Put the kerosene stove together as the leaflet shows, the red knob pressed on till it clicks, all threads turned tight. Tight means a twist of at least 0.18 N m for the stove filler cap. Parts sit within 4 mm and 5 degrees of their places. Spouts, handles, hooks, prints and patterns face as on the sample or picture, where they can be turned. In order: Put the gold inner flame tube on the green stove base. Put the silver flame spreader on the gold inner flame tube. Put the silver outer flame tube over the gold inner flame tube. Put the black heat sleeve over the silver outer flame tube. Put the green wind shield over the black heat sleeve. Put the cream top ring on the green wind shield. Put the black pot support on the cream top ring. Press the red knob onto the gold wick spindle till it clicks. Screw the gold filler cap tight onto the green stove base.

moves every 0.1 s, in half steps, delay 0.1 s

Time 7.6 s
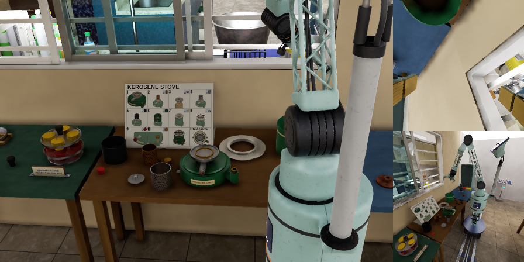C530 R611660659557562553460464584176e566501562

hold
R500496500
R500484500e500484500
R500470500e500468502
R500456500e500458498
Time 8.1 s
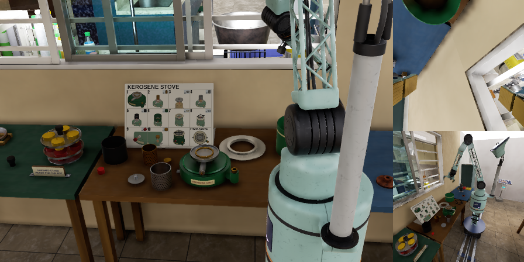C530 R611656659557562553460464584176e566498562

R500448500e501454490
R500448500e501454490
R500458500e500458498
R500464500e499462504
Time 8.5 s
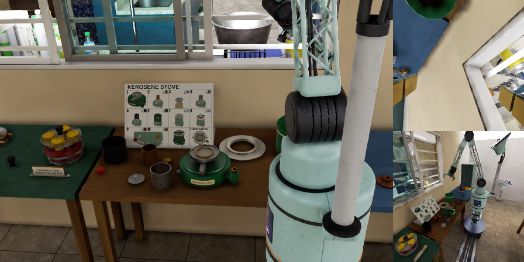C530 R611645659557562553460464584176e566488560

R500462500e500460502
R500460500e500460500
R500462500e500460502
R500462500e500460502
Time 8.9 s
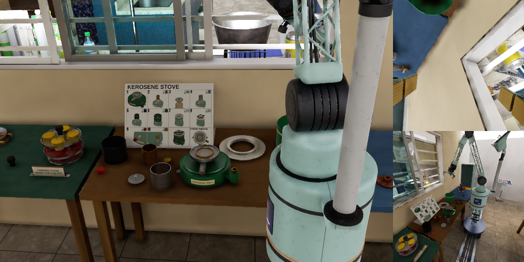C530 R611637659557562553460464584176e566479560

R500464500e499462506
R500472500e498466516
hold
hold
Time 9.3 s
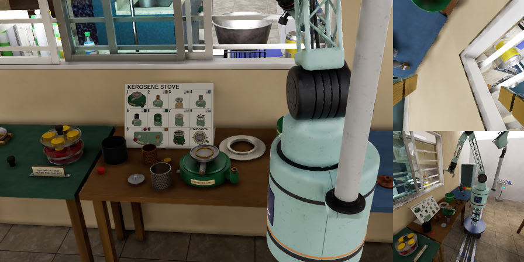C530 R611631659557562553460464585176e566472563

hold
hold
hold
hold
B494500500
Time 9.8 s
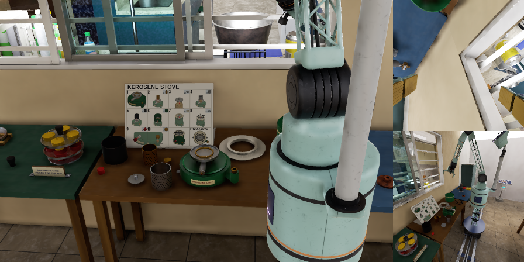C530 R611631659557562553460464584176e566473562

B484500500
B471500500
B460500500
B451500500
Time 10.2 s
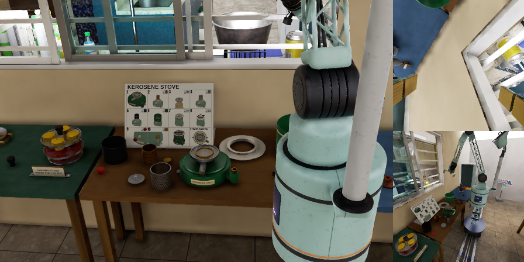C530 R619631658558562553460465585176e577473561

B445501500
B441501500
B440500500
B443500500
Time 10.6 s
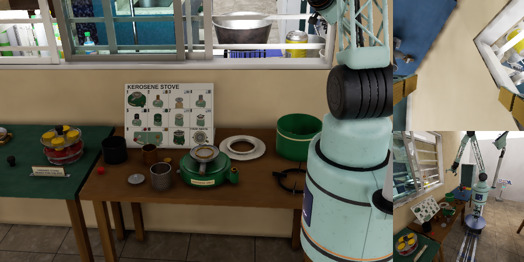C530 R644631655557562553460464584176e602473558

B448500500
B455500500
B465501500
B476501500
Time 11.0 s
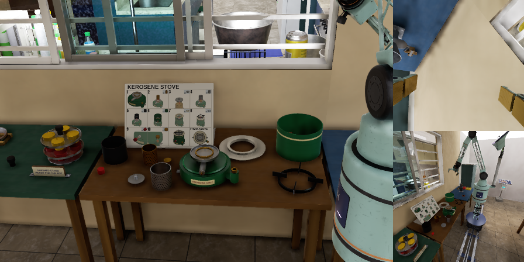C530 R666631652557562553460464584176e622472555

B489499500
hold
hold
hold
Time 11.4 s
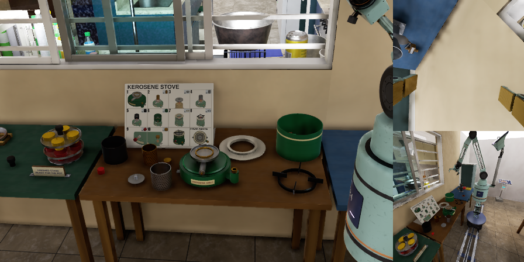C530 R670631652557562553460464584176e625472555

hold
hold
hold
R494502499
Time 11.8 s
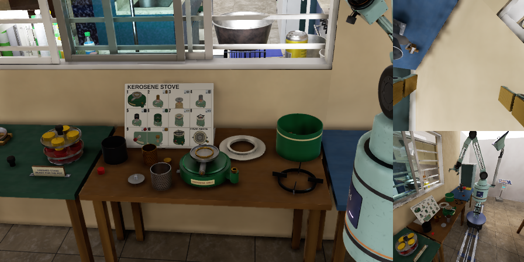C530 R670631652557562553460464584176e625473555

R484508498498500500500
R464516495496498499500
R444524495496498499460
R422534494494498501460
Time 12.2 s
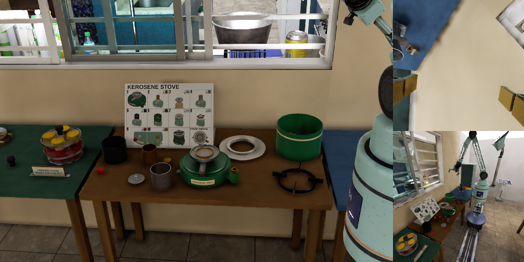C530 R665634651557563553459466585176e620474557

R406540492492498501460
R401542489490498501460
R399544489490498503460
R399544489490498503460
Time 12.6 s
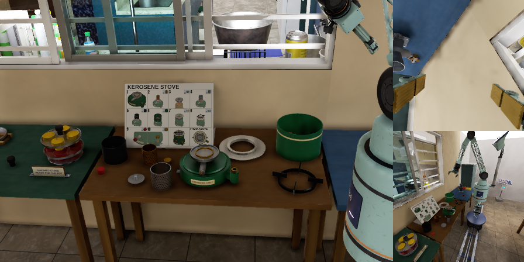C530 R644642649557566550458471586135e607478564

R399546489492498503470
R396544491491498505500
R399544489491500507500
R398544491493502507500
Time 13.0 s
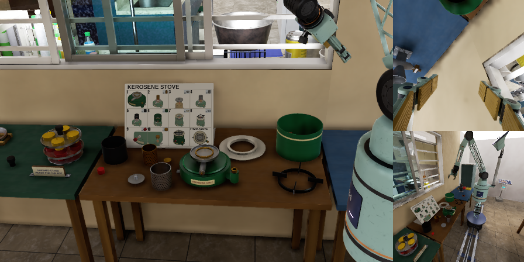C530 R622652647556569546458475587099e591484569

R398544491493504507500
R398544491493504509500
R399544489492506513500
R399544489492508513500
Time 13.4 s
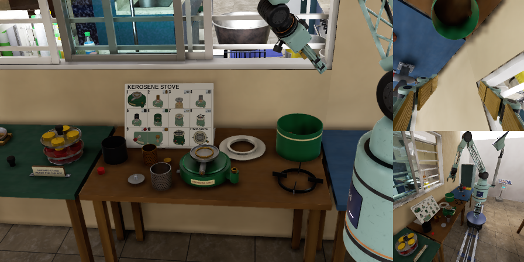C530 R600661644555573541462478590099e576491571

R398544491494508515500
R398546491494508517500
R398544491493510519500
R396544490493512521500
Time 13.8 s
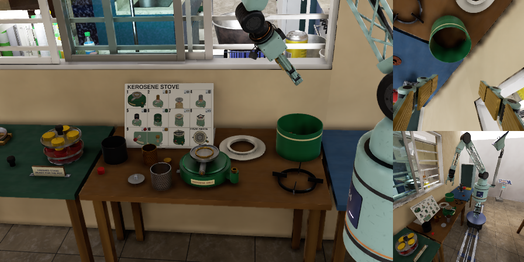C530 R578671642551579534471478593099e564498573

R396544491493514521500
R398544493495514524500
R398544493495514526500
R398542491492514527500
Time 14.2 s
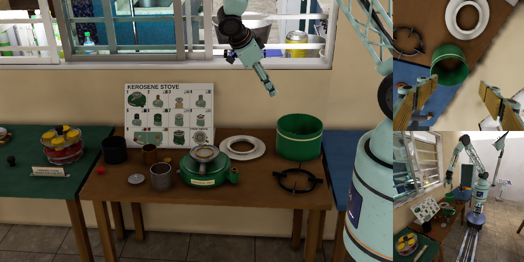C530 R555680639543586526484479596099e554505575

R396542491492514529500
R398544491494516529500
R398544491494518531500
R398544493494518533500
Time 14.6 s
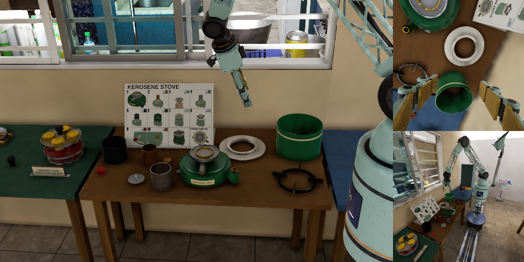C530 R533690636530594518500482598099e548511577

R398542493494518533500
R398542491494518533500
R396542492496518534500
R398542493498518532500
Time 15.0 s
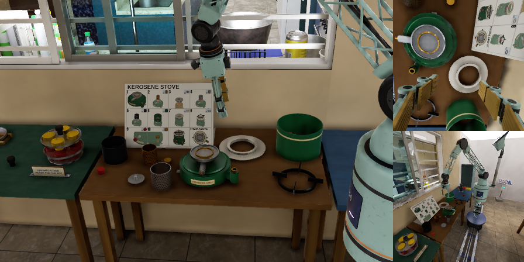C530 R510699634513599511517487598099e542517579

R396542492500518532500
R396542492502520533500
R398542493504520531500
R398540493506518529500
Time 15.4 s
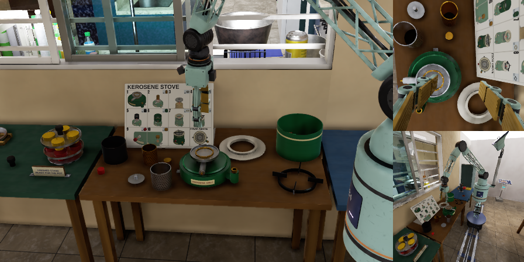C530 R488709632495599511533492594099e534525580

R398542493508518529500
R398542491510520530500
R402540491511520528500
R426528494507514521500
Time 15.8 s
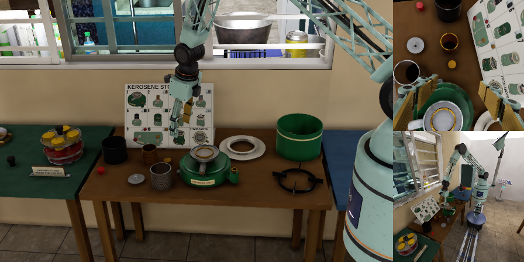C530 R466718630480596518548494587099e524534578

R456516496506508515500
R468508498504506513500
R468510496503506510500
R468512496503504508500
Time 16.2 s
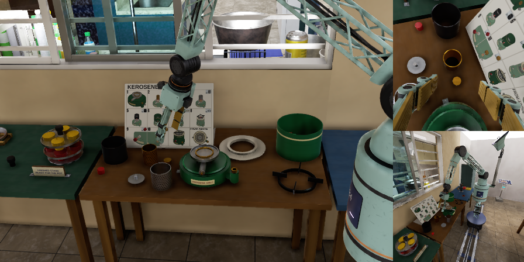C530 R456722629472593523555496584099e520538577

R472510498503504510500
R470512498503506510500
R464522499503506510500
R462528501503506510500
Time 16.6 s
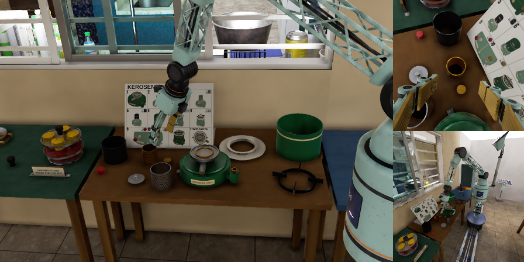C530 R450725628467591525558498581099e516542576

R471522502503504508500
R488510500501502504500
hold
hold
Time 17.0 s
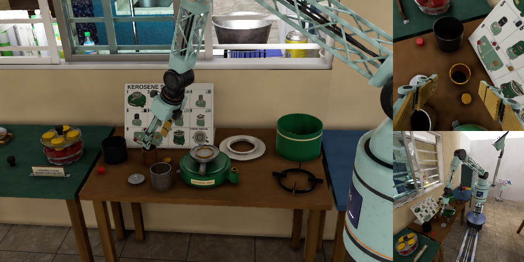C530 R445729629464589527560500580099e514546576

hold
hold
R497506504
R495512505
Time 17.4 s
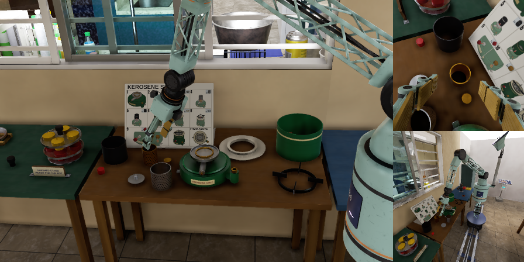C530 R445729629464589527560500580099e514547577

R491528511
R486542516
R479554519
R477560519
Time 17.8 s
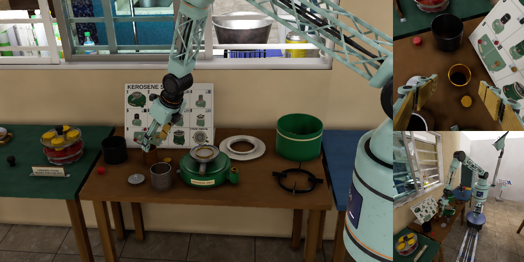C530 R442737632465590527560500580099e511555579

R477558519502500502500
R478554517
R482544514
R487532508
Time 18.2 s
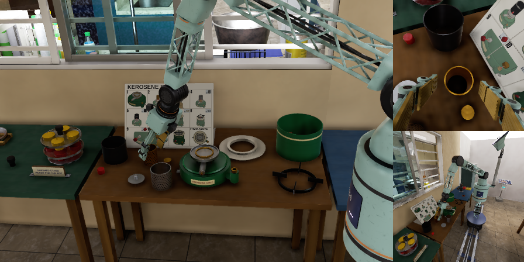C530 R437749636464589527560500580099e507567583

R493516505
R496506501
hold
R500502500
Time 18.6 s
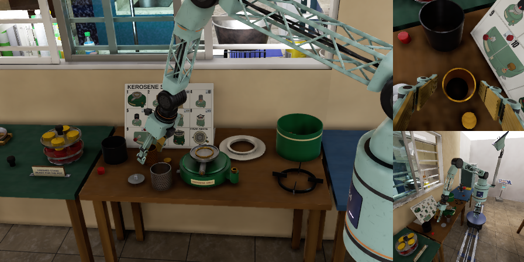C530 R436752637464589527560500580099e506570583

hold
R500500500500500500460
R500500500
hold
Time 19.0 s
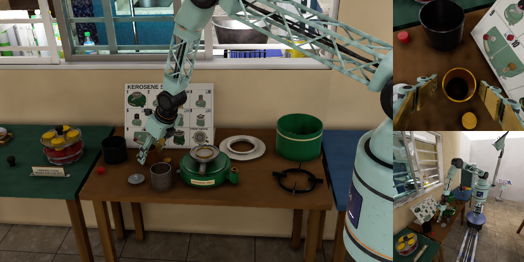C530 R436752637464589528560500580090e506570583

hold
hold
hold
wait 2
R500496500
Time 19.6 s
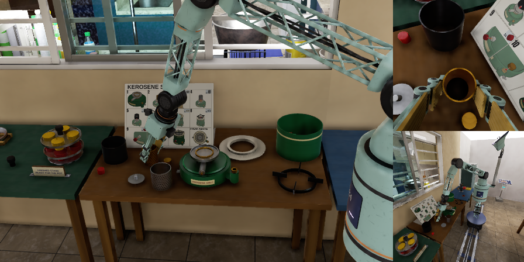C530 R436753637464589527560500580062e506570583

R500488500
R504472499
R508458497
R523440491498502500500
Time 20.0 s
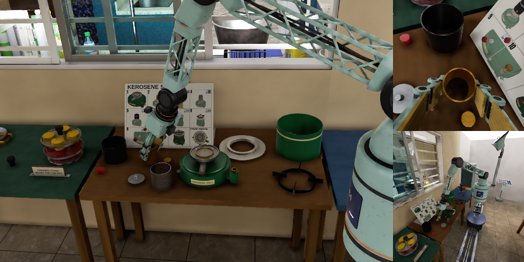C530 R437747636463589528560500580062e508565582

R538428485
R555422477498502498500
R566424472498502498500
R575428469498504498500
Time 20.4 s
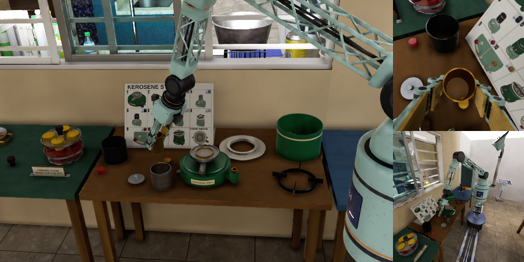C530 R448731632463589528562500579062e515547579

R579430468498504498500
R583438466499504496500
R587444465499504496500
R591452464498504498500
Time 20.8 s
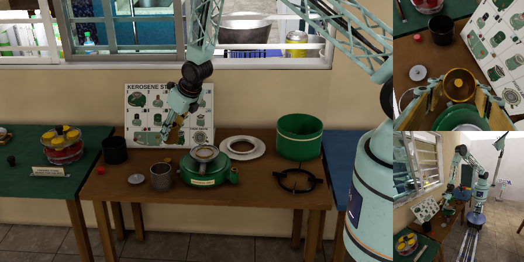C530 R466717624464588530564500577062e525530575

R594462460498504498500
R596476460497506496500
R592490462497506496500
R577504470
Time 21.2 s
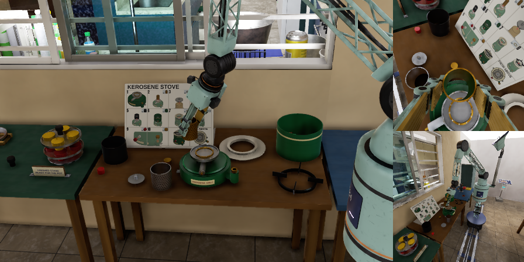C530 R486711615465589530566501575062e534520574

R557512477498502498500
R534514486
R515510494500502498500
hold
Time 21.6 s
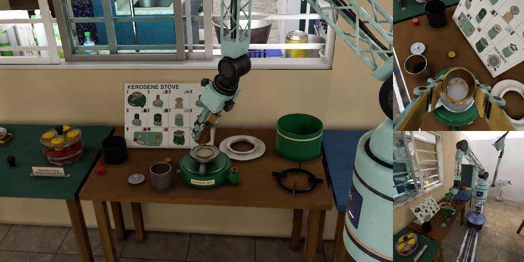C530 R495713612466589531567501574062e535521576

hold
R502500500
hold
hold
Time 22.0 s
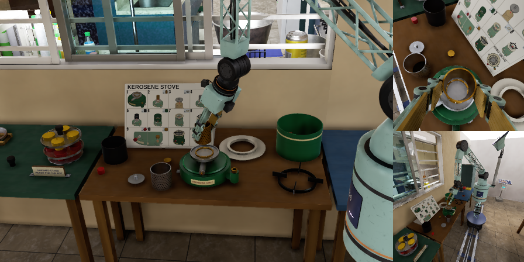C530 R495713612466589531567500574062e535521576

R500506500
R500514500
R502530500
R504542501
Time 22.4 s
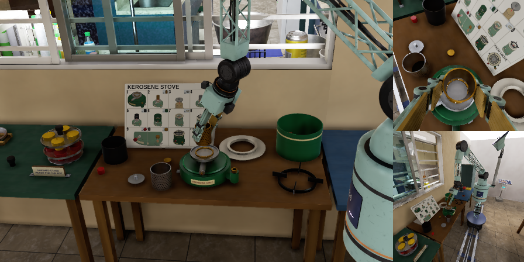C530 R495717612467589531567500574062e533524577

R504548501500500500500
R502546500
R500534500
R500524500
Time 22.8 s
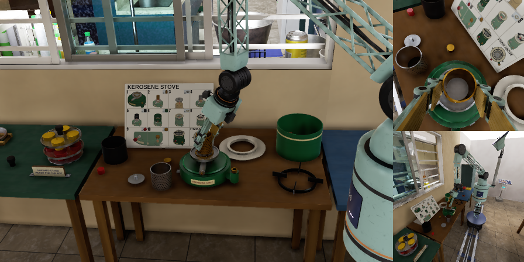C530 R495726612466589531567500574062e529533582

R500514498
R500508500
hold
hold
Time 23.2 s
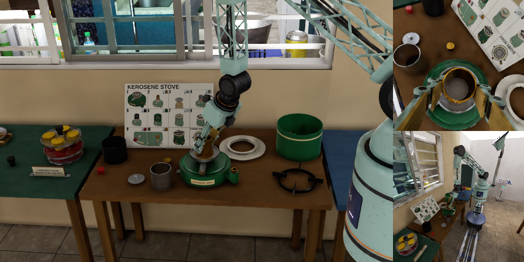C530 R495728612466589531567500574062e528535583

R500502500498500500519
hold
hold
hold
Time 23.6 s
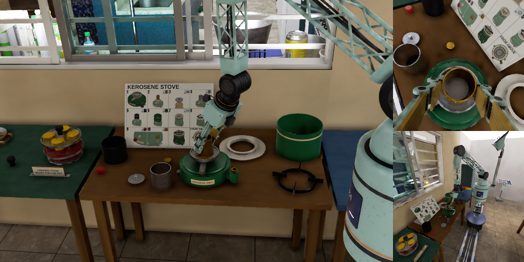C530 R496728612466589530567500574077e528535583

hold
hold
hold
R500496500
R502490498
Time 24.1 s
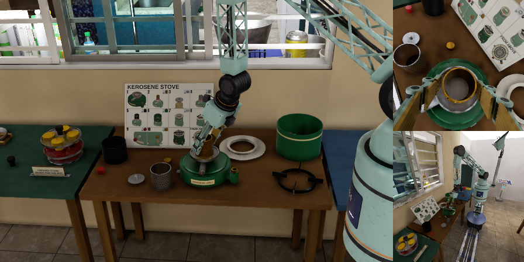C530 R495728612466589530567501574082e528535583

R505476495
R507462491
R511448489
R510440487
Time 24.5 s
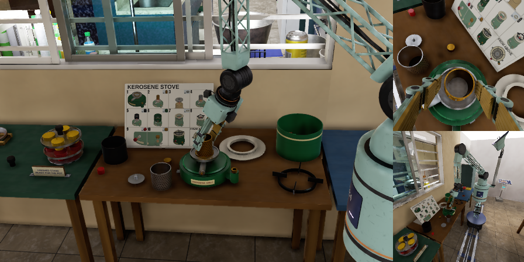C530 R497720611466589530567501574082e532527579

R496442487500498500500
R477450487500496500500
R449464487500494500500
R425480486502492500461
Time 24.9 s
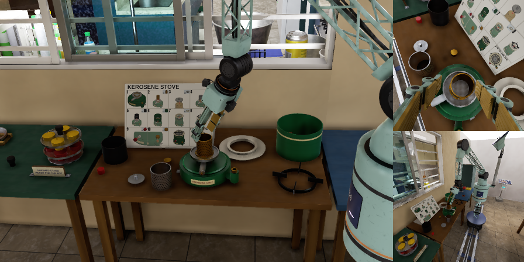C530 R492709608465589530565501576082e535517571

R407502486502490500500
R401518487500488500500
R403532487498488500500
R405542488498490500500
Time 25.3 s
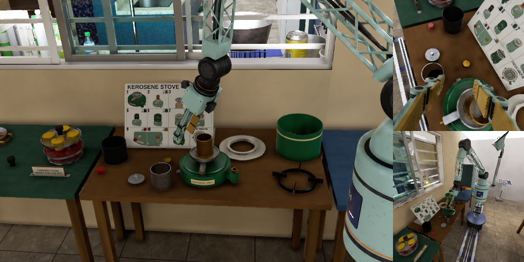C530 R471712605464590527559499581057e525522565

R409550488498490500500
R411554488498490500500
R413556489500492502500
R413558489500492502500
